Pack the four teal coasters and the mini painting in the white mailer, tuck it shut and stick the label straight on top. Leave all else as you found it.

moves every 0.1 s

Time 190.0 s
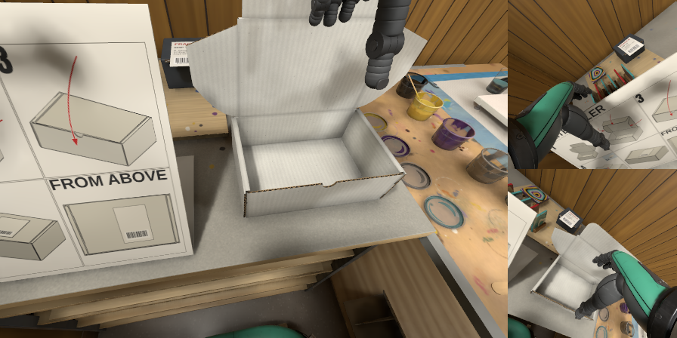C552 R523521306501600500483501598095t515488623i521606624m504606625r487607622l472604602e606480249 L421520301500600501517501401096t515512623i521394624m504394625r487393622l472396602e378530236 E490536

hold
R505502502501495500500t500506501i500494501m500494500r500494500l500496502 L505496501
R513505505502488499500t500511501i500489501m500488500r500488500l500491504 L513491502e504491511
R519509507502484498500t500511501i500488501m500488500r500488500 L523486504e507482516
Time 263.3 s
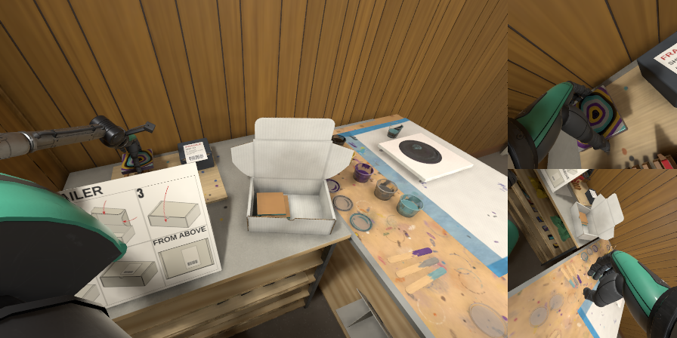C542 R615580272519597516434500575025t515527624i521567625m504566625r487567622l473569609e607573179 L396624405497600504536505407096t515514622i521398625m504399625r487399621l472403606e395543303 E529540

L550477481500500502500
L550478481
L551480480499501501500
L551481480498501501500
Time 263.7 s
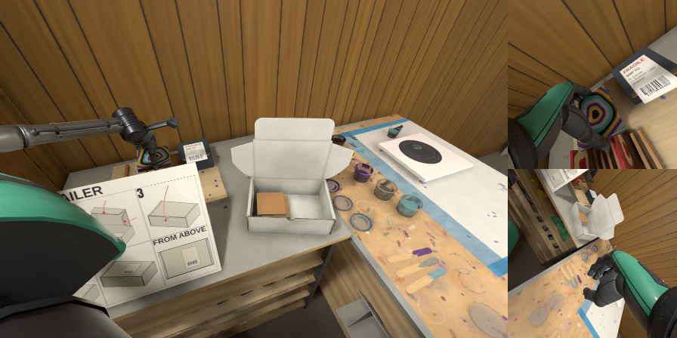C542 R615580272519597516434500575025t515527624i521567625m504566625r487567622l473569609e607573179 L417615397494600505536506407096t515514622i521398625m504399625r487399621l472403606e392539300 E529540

L550482478498501502500
L550483478498501502500
L550485476497502501500
L551487475495502501500
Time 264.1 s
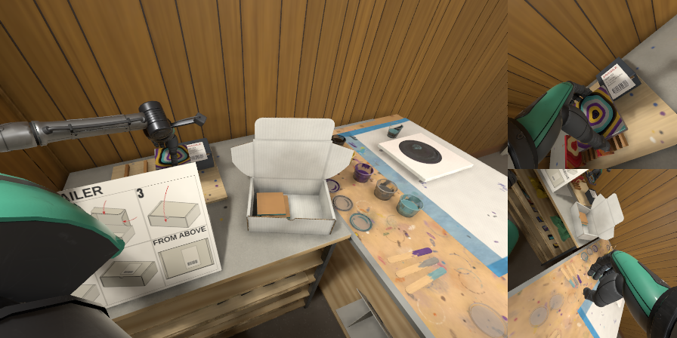C542 R615580272519597516434500575025t515527624i521567625m504566625r487567622l473569609e607573179 L437608388492600503535505406096t515514622i521398625m504399625r487399621l472403606e394540301 E529540

L550489474494502501500
L550491473494502500500
L550493471494503500500e516508517
L549495470493504500500
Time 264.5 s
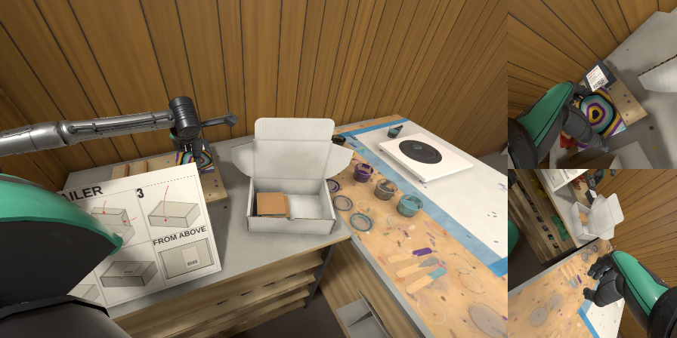C542 R615580272519597516434500575025t515527624i521567625m504566625r487567622l473569609e607573178 L458604376491600496532499405096t515514622i521398625m504399625r487399621l472403606e399544307 E529540

L549497471493504500500
L549500471492504499500
L549502472493505498500
L549505474494506497500
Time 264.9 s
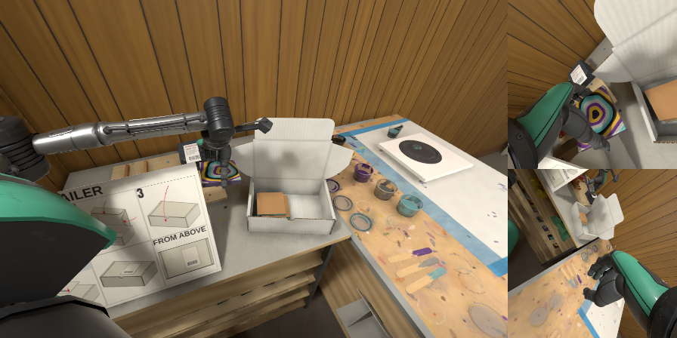C542 R615580272519597516434500575025t515527624i521567625m504566625r487567622l473569609e607573179 L478604364492599487526489404096t515514622i521398625m504399625r487399621l472403606e408549315 E529540

L551509479497508497500t499489503i499507502r501502501
L552513486500510496500e531514515
L551517496504511495500
L548521506508512495500
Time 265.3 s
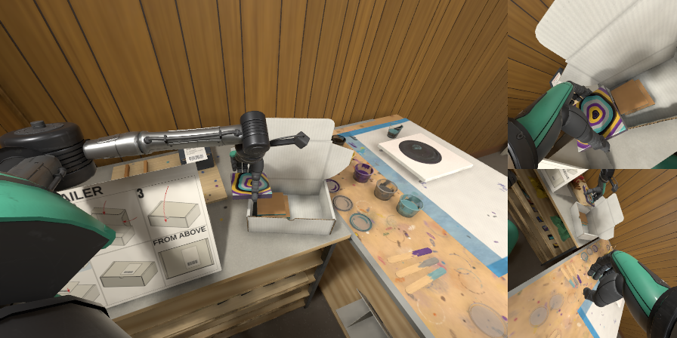C542 R615580272519597516434500575025t515527624i521567625m504566625r487567622l473569609e607573179 L500609358495599487512488401096t515515622i521398625m504399625r488399622l472403606e421555321 E529540

L542526512511513495500r501501500
L535529516512513495500
L522529512509509496500
L509527506505505497500
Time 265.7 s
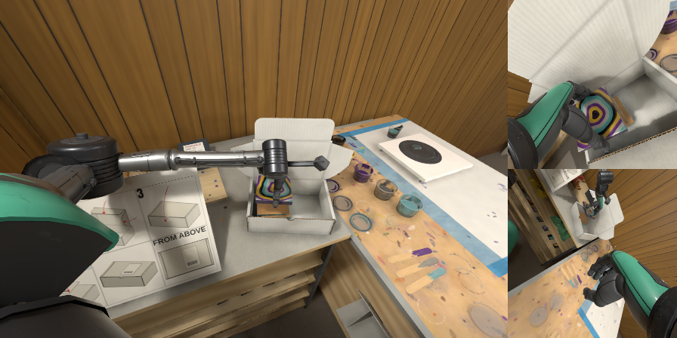C542 R615580272519597516434500575025t515527624i521567625m504566625r487567622l473569609e607573178 L515620364499600502495501400096t514515622i520398625m504399625r488399622l472403606e429562322 E529540

L502516502
L499506501
hold
hold
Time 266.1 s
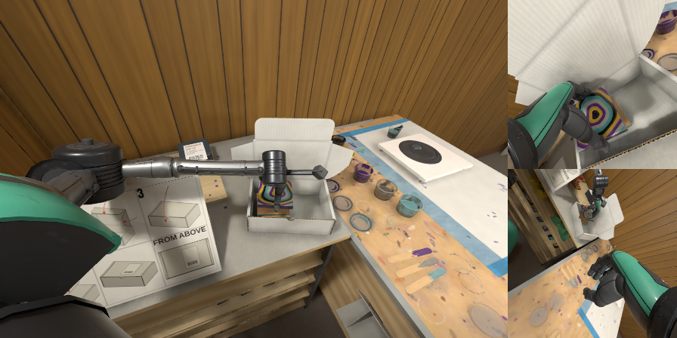C542 R615580272519597516434500575025t515527624i521567625m504566625r487567622l473569609e607573179 L515625365501600503494504400096t514515622i520398625m504399625r488399622l472403606e429564322 E529540

hold
Lt501489503r499501500
L499500500
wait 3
L500510501
L500521502e504504500
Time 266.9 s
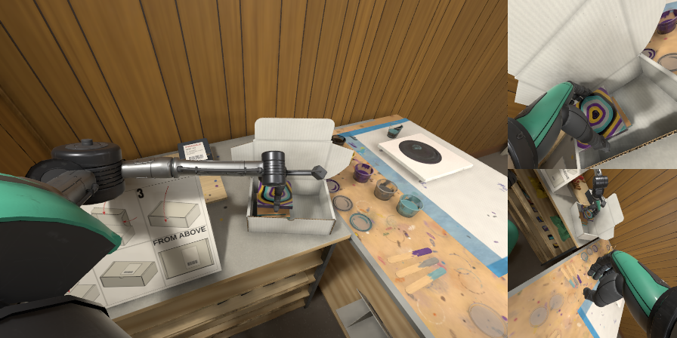C542 R615580272519597516434500575025t515527624i521567625m504566625r487567622l473569609e607573179 L515626365501600504494504400096t515515622i520398625m504399625r488399622l472403606e429564321 E529540

L500527501
L500525502
L500520501
L500513501t500492502i500505501
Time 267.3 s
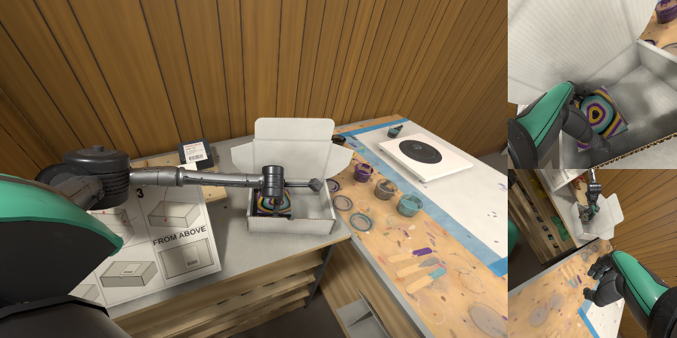C542 R615579272519597516434500575025t515527624i521567625m504566625r487567622l473569609e607573178 L515636366501600503494503400096t515515622i520398625m504399625r488399622l472403606e431567321 E529540

L500506500t500497501i500502500m500501500
Lt500501500i500499500m500499500r500499500
Lt500500499i500498499m500498500r500498500l500499499
Lt500500499i500497499m500497500r500497500l500498499
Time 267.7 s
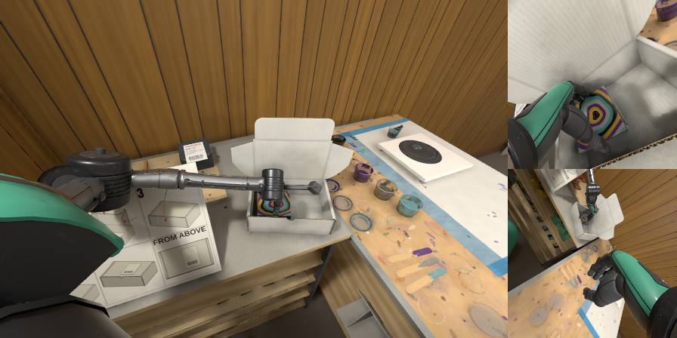C542 R615579272519597516434500575025t515527624i521567625m504566625r487567622l473569609e607573179 L515638366501600504494504400096t515517621i520398625m504399625r487398622l472404606e432568320 E529540

Lt500501499i500496499m500497500r500497500l500497498
Lt500502499i500495498m500497500r500497500l499496498
L500500500i500496498m500496500r500497500l499495498
Lt500499501m500494499r500495498l500495497
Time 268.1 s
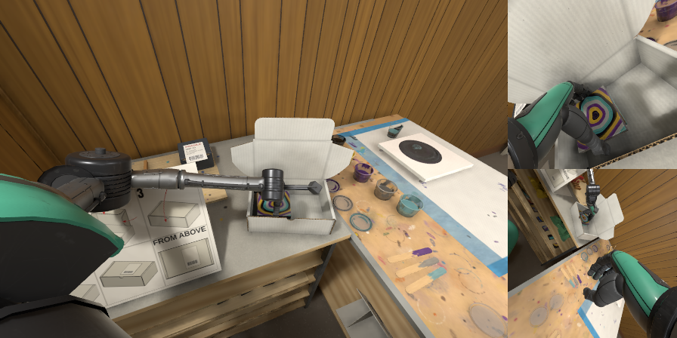C542 R615580272519597516434500575025t515527624i521567625m504566625r487567622l473569609e607573179 L515638366501600504494504400096t515519620i520393624m504395625r487394622l473402606e432568320 E529540

Lt500497501i501498499l500494497
Lm500498499l500494496
Lt500498501m500498499l499495497
Lm500498499l499496498
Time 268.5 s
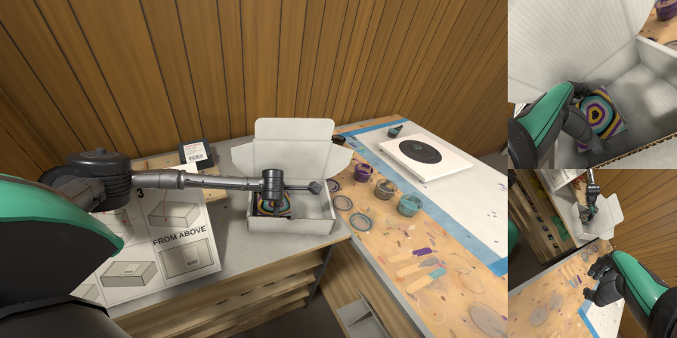C542 R615579272519597516434500575025t515527624i521567625m504566625r487567622l473569609e607573179 L515638366501600503494504400096t515516621i521391623m504392624r487391620l473396602e432568320 E529540

hold
Lm501497499
L500498500l500500499
L500487499l500501500
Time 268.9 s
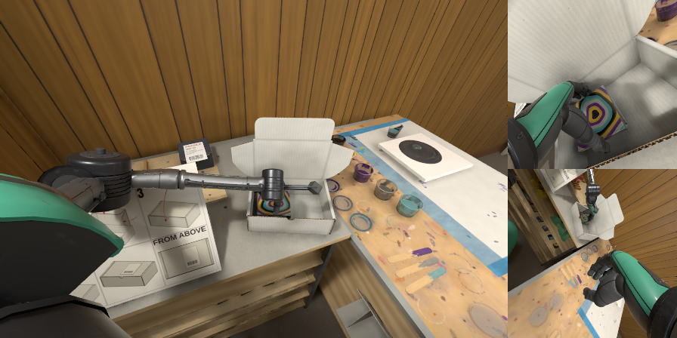C542 R615579272519597516434500575025t515527624i521567625m504566625r487567622l473569609e607573179 L515638366501600503494504400096t515516621i521391623m504391624r487390620l472393600e432568320 E529540

L500474498m500498499
L500462494500500501500
L501455488t500496501i500503501m500503501r500502501l500502502e494484505
L503451482t500491503i500508503m500509502r500507502l500506504e496483506
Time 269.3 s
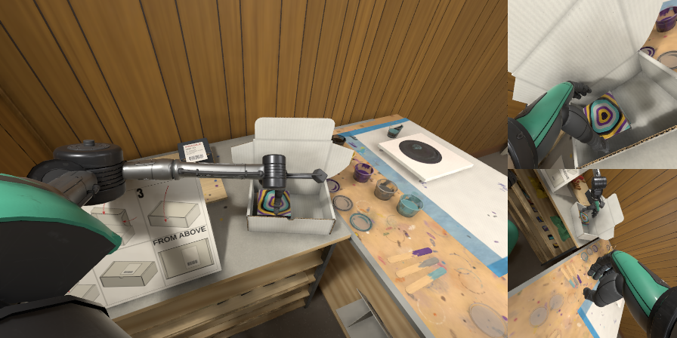C542 R615580272519597516434500575025t515527624i521567625m504566625r487567622l473569609e607573179 L515624363500600504494504400096t515515622i521392623m504390623r487391620l472393600e429563322 E529540

L503451478499500501500t500489503i500511503m500512502r500511502l501509505e498485505
L504452476m500510501r500511501e501487505
L505451477500500500500t500495500i500509500m500511500r500512500e503487505
L506450483503501498500i500511500m500512500r500511500e502487505
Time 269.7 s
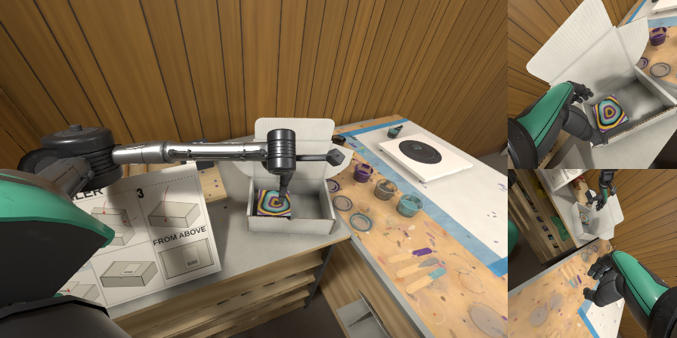C542 R615580272518597516434500575025t515527624i521567625m504566625r487567622l473569609e607573179 L517604354500600504494504400084t515503625i521405626m504404625r487405622l473402605e429558324 E529540

L507449491505502496500t500494500i500510500m500512500r500511500e501486505
L508451504507502493500t500489500i500511500m500512500r500512500
L509454517509503491500t500488500i500511500m500512500r500512500
L509459529509504492500t500489500i500511500m500512500r500512500l499491495
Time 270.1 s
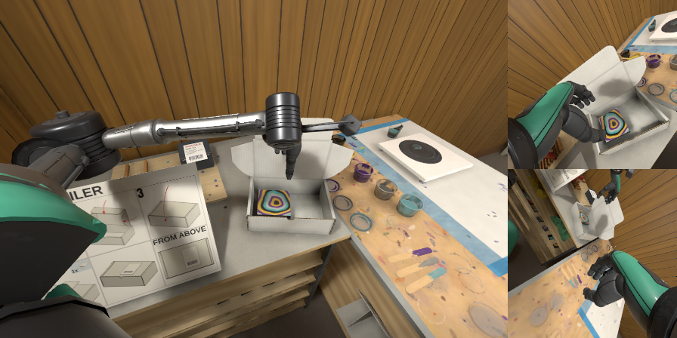C542 R615579272518597516434500575025t515527624i521567625m504566625r487567622l473569609e607573179 L521583355510599514492515401058t515493624i521420626m505420625r487421622l473402605e428552325 E529540

L510464537507505493500t500489500i500512500m499512500r500511500
L511469541505505495500t500489500i500506500m499505500r500506500
L511472543503504497500t500490500i500506500m500504500r500504500l500498499e508489505
L510477540502503499500t500498500i500502500m500501500
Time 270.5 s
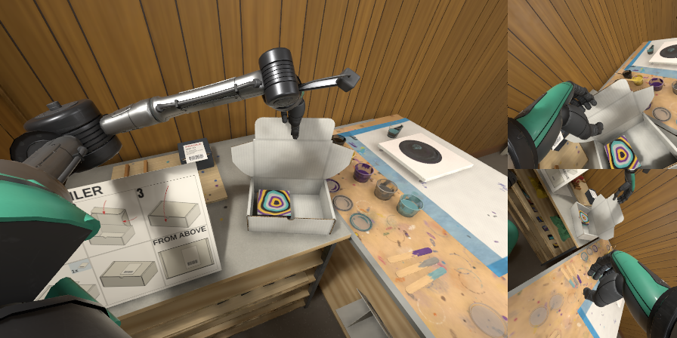C542 R615579272519597516434500575025t515527624i521567625m504566625r487567622l473569609e607573179 L525569371518596520486523404034t515480625i521430626m504431625r487431622l472393600e430548326 E529540

L508482535501503500500t500498499i500505499m500503499
L505494525501503500500t500499500i500501500m500501500l500502501
L502503516t500497500l500506504
L501506507t500497500i500499500l500508505
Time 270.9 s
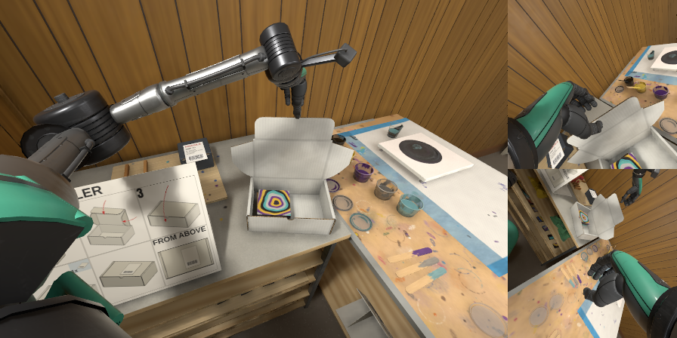C542 R615579272519597516434500575025t515527624i521567625m504566625r487567622l473569609e607573179 L527565383518596520483524404030t515477624i521433626m504432625r487432622l472395602e433547328 E529540

Lt500496500l501507504
Lt500498500i500502500m500501500l501508504
Lt500495499i500504499m500502499l501511504
Lt500501500i499500500m500501500l500502501
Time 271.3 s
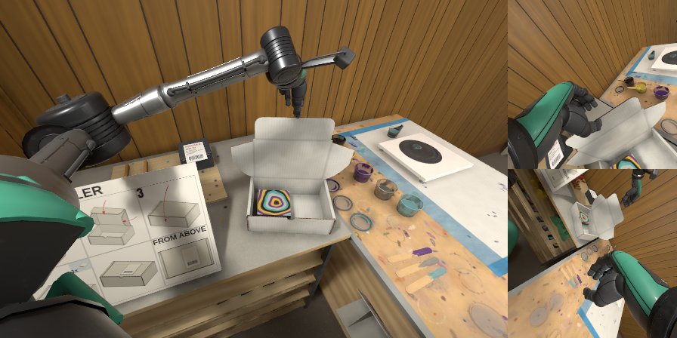C542 R615579272519597516434500575025t515527624i521567625m504566625r487567622l473569609e607573179 L528566383518596521483524404024t515474624i521435625m504433625r487432622l472407608e433547328 E529540

Lt500500501i500498500m500499500l501522501
L500504500t500501501
L500513501500501500500l500516500
L500521501l499505500
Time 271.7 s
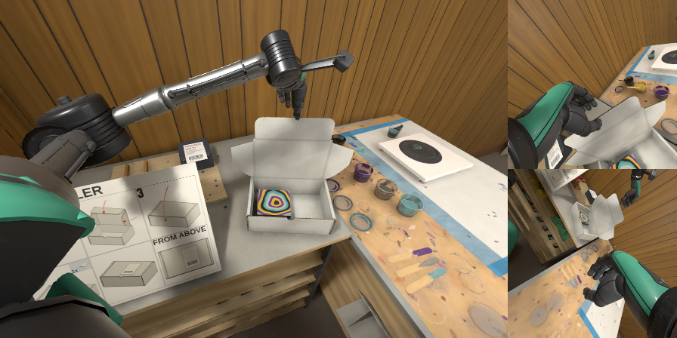C542 R615579272519597516434500575025t515527624i521567625m504566625r487567622l473569609e607573179 L528568383518596521483524405026t515474625i521433625m504433625r487432622l473428609e433548328 E529540

L500526500
L500525500
L500523500
L500516500
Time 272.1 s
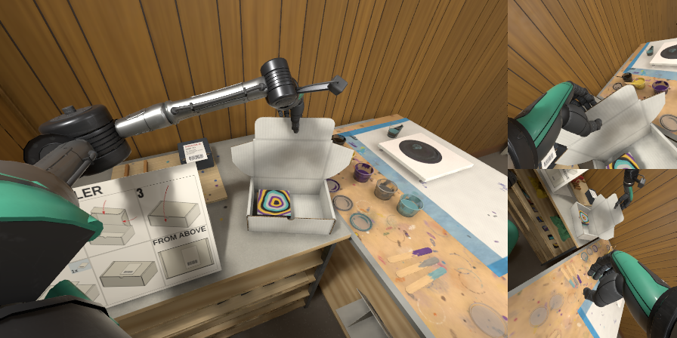C542 R615579272519597516434500575025t515527624i521567625m504566625r487567622l473569609e607573179 L528579384518596521482524405026t515474625i521433625m504432625r487432622l472430610e432552326 E529540

L500508499
hold
hold
Lt500494499i500504500m500505500r500506500l500505500
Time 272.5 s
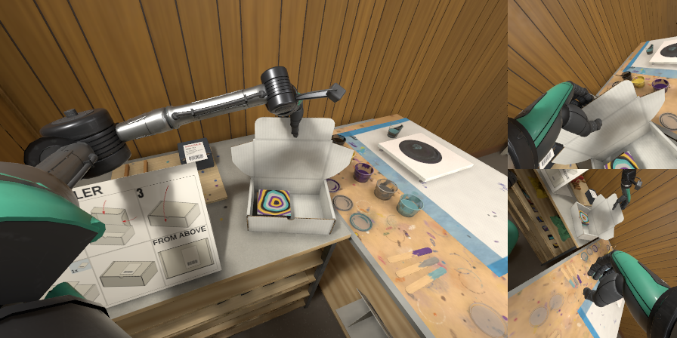C542 R615579272519597516434500575025t515527624i521567625m504566625r487567622l473569609e607573179 L528581383519596521482524405026t515474625i521433625m504433625r487433622l472431610e432552326 E529540

hold
Lt500495500i500505500m500505500r500506500l500506500
Lt500497500i500505500m500505500r500506500l500506500
Lt500497500i500505500m500505500r500506500l500506500
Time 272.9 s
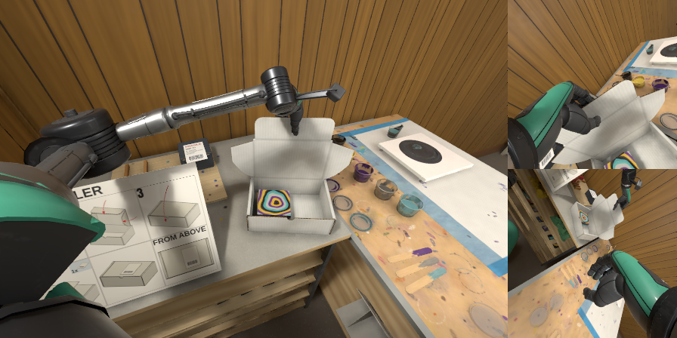C542 R615579272519597516434500575025t515527624i521567625m504566625r487567622l473569609e607573179 L528581383519596521482524405013t515467624i521440625m504440625r487441622l472439610e432552326 E529540

Lt500496500i500505500m500505500r500506500l501506500
Lt500496500i500505500m500505500r500506500l501506500
Lt500496500i500505500m500505500r500505499l500505500
Lt500496500i500505500m500505500
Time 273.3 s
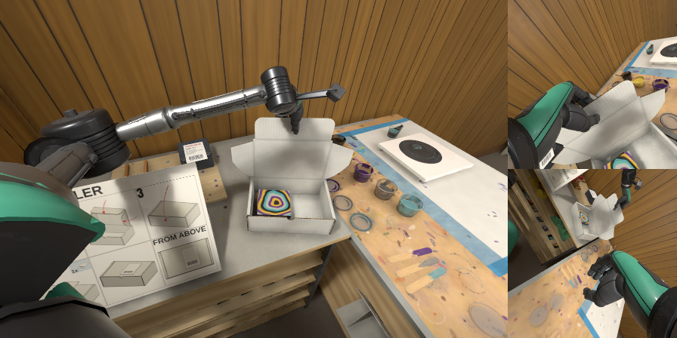C542 R615579272519597516434500575025t515527624i521567625m504566625r487567622l473569609e607573179 L528581383519596521482524405002t515463624i521445626m504446625r487448622l472446610e432552326 E529540

Lt500496500i500505500m500504500
Lt500494498i500504498m500501499r500503500l500503500
Lt502482492i499510495m501503497
Lt503471485i498516492m501506496
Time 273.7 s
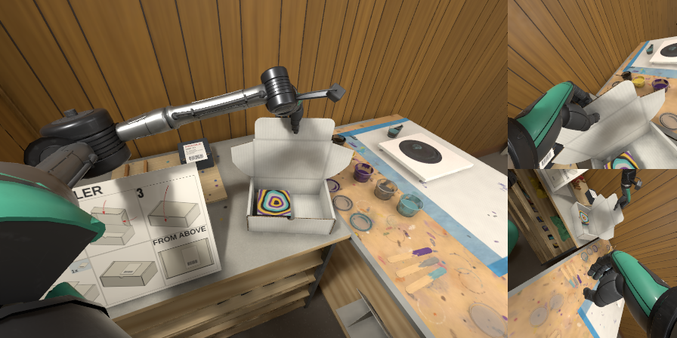C542 R615579272519597516434500575025t515527624i521567625m504566625r487567622l473569609e607573179 L528581383518596521482524405000t516460624i521446625m504448624r487450622l472449610e432552326 E529540

Lt504469484i498518492m501508496r501505498
Li499518491m500508496r501506497
Lt504472486
hold
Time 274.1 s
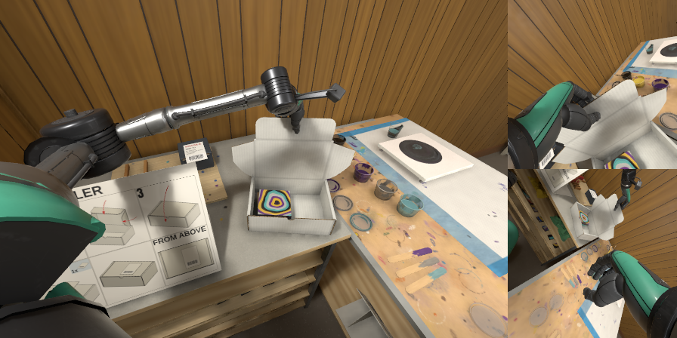C542 R615579272519597516434500575025t515527624i521567625m504566625r487567622l473569609e607573178 L528581383518596521482524405000t518460624i526447625m504449624r487451621l472449610e432552326 E529540

L501498500t501470485i494517492m500506497
hold
hold
hold
